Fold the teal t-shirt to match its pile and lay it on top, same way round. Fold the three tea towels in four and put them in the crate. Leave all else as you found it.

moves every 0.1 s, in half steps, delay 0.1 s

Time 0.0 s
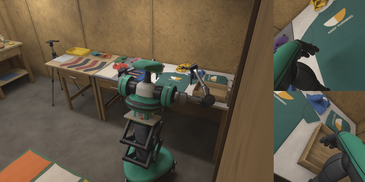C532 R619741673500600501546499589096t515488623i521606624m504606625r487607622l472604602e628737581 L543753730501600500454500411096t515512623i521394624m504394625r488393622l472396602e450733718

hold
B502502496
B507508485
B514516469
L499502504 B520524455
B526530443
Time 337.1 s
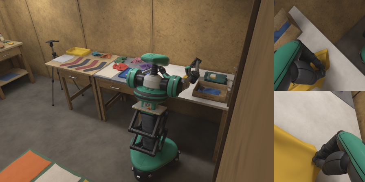C532 R631776774503600497429504571000t512546623i521548625m501552628r488547621l472549609e622735682 L563772710500600500424500565000t513460625i517449626m506455563r490457556l478458551e474761744

R508478491503500500500 L510486487
R516462484504500499500 L517474480500504500500
R518456479506500497500e531488472 L521466476501504499500
R517450480506500497500e528482472 L521462476501504499500
R516448482506500497500 L518462479501504499500
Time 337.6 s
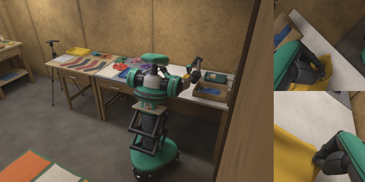C532 R634769771504600500429503571000t512546623i521548625m501552628r488547621l472549609e628732677 L567767706500600501426499567000t513460625i517449626m506455563r490457556l478458551e482758746

R513448484504500496500 L516460482501504499500
R508448489506500494500 L511458483
R506448491507500496500 L508456489503502497500
R504448493507500496500 L504456493
R503448497507500496500 L501454496503500497500
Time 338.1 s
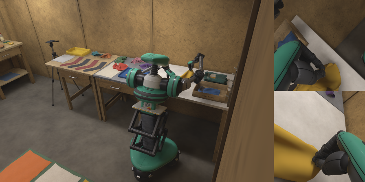C532 R637756768508600505430502571000t512546623i521548625m501552628r488547621l472549609e632729673 L570756702502600503427499569000t513460625i517449626m506455563r490457556l478458551e490752747

R497448500506500494500 L497452500
R494448503506500494500 L497448503503500497500
R493444504507500493500 L496446504503500497500e509464508
R492446506508498491500 L494446506504500496500
R492446506507498490500 L490446507
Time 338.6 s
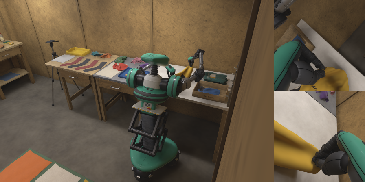C532 R637743768513598511430501571000t512546623i521548625m501552628r488547621l472549609e631723672 L570744702504600505427500569000t513460625i517449625m506455563r490457556l478458551e493744748

R490448507507500490500 L490446507503500497500
R490446507507500493500e494470497 L490446507504500496500
R487448507507500493500 L492446509504500496500
R489448509508500491500 L489448509504500496500
R486452511508500491500 L486450511504500496500
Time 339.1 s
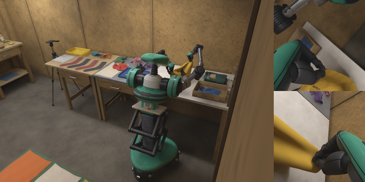C532 R634729770520596518429502571000t512546623i521548625m501552628r488547621l472549609e630717673 L568730705507599508427500569000t513460625i517449625m506455563r490457556l478458551e494736749

R484450513507500493500 L486452514506500497500
R482452516507500493500 L483452517506500497500
R482452516507500493500 L482452516504500496500
R483462514507500493500 L484460513
R487472510 L489472511503500497500
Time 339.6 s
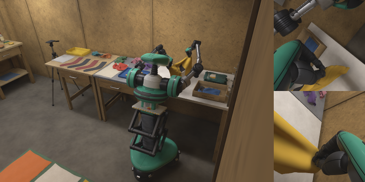C532 R630717774526594524430502571000t512546623i521548625m501552627r488547621l472549609e626711676 L564718708511599512427500569000t513460625i517449625m506455563r490457556l478458551e493730750

R494486506503500497500 L494486506
R499494501
hold
hold
hold
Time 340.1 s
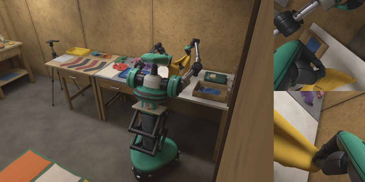C532 R629715775528593526430502571000t512546623i521548625m501552627r488547621l472549609e625710677 L563715710512599513427500569000t513460625i517449625m506455563r490457556l478458551e493729750

hold
hold
hold
hold
hold
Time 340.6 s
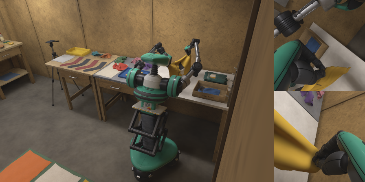C532 R629715775528593526430502571000t512546623i521548625m501552627r488547621l472549609e625710677 L563715710512599513427500569000t513460625i517449625m506455563r490457556l478458551e493729750

hold
hold
hold
hold
hold
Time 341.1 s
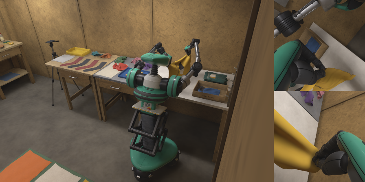C532 R629715775528593526430502571000t512546623i521548625m501552627r488547621l472549609e625710677 L563715710512599513427500569000t513460625i517449625m506455563r490457556l478458551e493729750

hold
hold
hold
hold
hold
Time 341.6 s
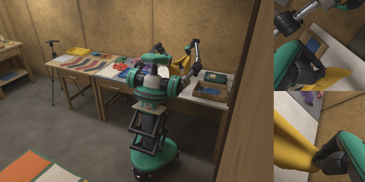C532 R629715775528593526430502571000t512546623i521548625m501552627r488547621l472549609e625710677 L563715710512599513427500569000t513460625i517449625m506455563r490457556l478458551e493729750

hold
hold
hold
hold
hold
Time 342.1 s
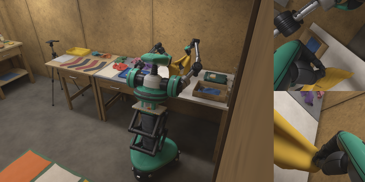C532 R629715775528593526430502571000t512546623i521548625m501552627r488547621l472549609e625710677 L563715710512599513427500569000t513460625i517449625m506455563r490457556l478458551e493729750

hold
hold
hold
hold
hold
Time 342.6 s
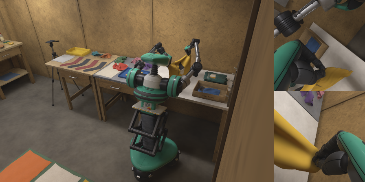C532 R629715775528593526430502571000t512546623i521548625m501552627r488547621l472549609e625710677 L563715710512599513427500569000t513460625i517449625m506455563r490457556l478458551e493729750

hold
hold
hold
hold
R500510500497500503500 L500504500
R500522500496500504500 L500510500499500501500
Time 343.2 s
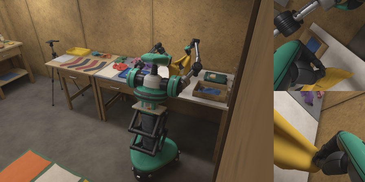C532 R629715775528593525430502571000t512546623i521548625m501552627r488547621l472549609e625710677 L563715710512599513427500569000t513460625i517449625m506455563r490457556l478458551e493729750

R501536501494500506500 L500520500
R501544501493500507500 L500526500497500503500
R503548500492500509500 L500530500497500503500
R504546499492500509500 L501532499497500503500
R508544494493500507500 L504534493
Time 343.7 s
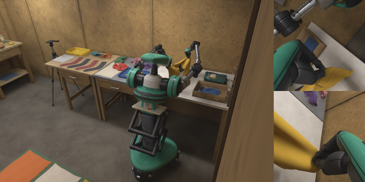C532 R630725775522596520429502571000t512546623i521548625m501552628r488547621l472549609e626715678 L563721710510599511427500569000t513460625i517449625m506455563r490457556l478458551e491734750

R513540487493500507500 L510538487499500501500
R520538480494502506500 L517540480497500503500
R524536476494502506500 L524538476
R525536474494500506500e520516477 L527536473499500501500
R525534474496500507500 L524536473499500501500
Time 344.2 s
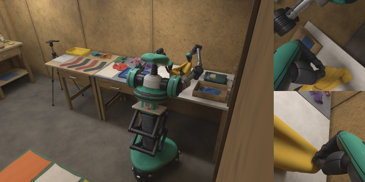C532 R634736771517598514430502571000t512546623i521548625m501552628r488547621l472549609e630720674 L567731706508599509427499569000t513460625i517449625m506455563r490457556l478458551e493739749

R527532473496500504500 L524534473
R525532474496500504500 L524534473497500500500
R525532474494500506500 L527532473
R527532473494500506500 L525534474499500501500
R527532473496500504500 L525532474499500501500
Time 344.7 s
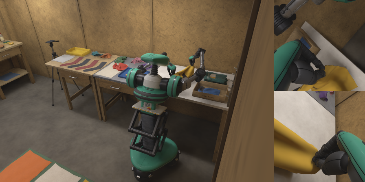C532 R640744765512599510430502571000t512546623i521548625m501552628r488547621l472549609e634725669 L573740699507599507427500569000t513460625i517449625m506455563r490457556l478458551e498743747

R527532473496500504500 L524534473497500503500
R525532474496500504500 L524534473
R525532474496500504500 L524534473499500501500
R525532474496500504500 L525532474
R525532474496500504500 L525532474497500500500
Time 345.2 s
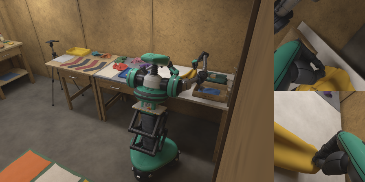C532 R647753758509599506430502571000t512546623i521548625m501552628r488547621l472549609e637729665 L580749692504600506428499569000t513460625i517449626m506455563r490457556l478458551e503746744

R527532473496500504500 L525534474
R524530473496500504500 L524534473499500501500
R521524479496500504500 L518526479
R514520486 L513520484
R501516499 L503518497
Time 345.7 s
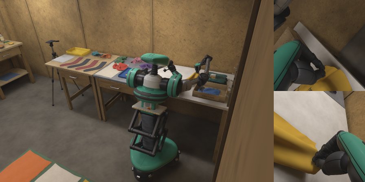C532 R653760752505600503430501571000t512546623i521548625m501552628r488547621l472549609e638732662 L586757686503600505428499569000t513460625i517449625m506455563r490457556l478458551e507749742

R490514507 L492518509
R480520517499500501500 L482524518
R476526524 L475530523
R473530527e492504517 L473536524
R475530528499500501500 L475536526499500501500
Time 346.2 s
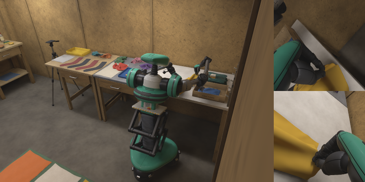C532 R650766755504600502430501571000t512546623i521548625m501552628r488547621l472549609e636734665 L582763690504600505428500569000t513460625i517449625m506455563r490457556l478458551e499754743

R475528526 L475536526
R475530526497500503500 L473536527499500501500
R475530526 L473536527
R475530526497500503500 L475534526499500501500
R480524520 L479528518
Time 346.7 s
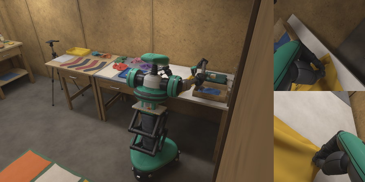C532 R643774762502600500429502571000t512546623i521548625m501552628r488547621l472549609e632736671 L576773696503600504427500569000t513460625i517449625m506455563r490457556l478458551e488759744

R484518516 L486520514499500501500
R492508509500502500500 L492510509
R497502503
R501498499500500500500
hold
